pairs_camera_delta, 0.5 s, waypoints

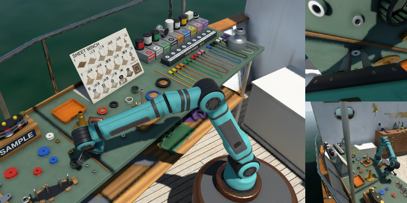R -263 235 1517, 10 38 92, -98 -12 15, 27. Base. Camera 1168, 0 -77 -64

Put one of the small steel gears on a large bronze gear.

position x=+37 y=-57 z=+12 rotation rx=+0.0 ry=-1.8 rz=-1.2 grip=-27
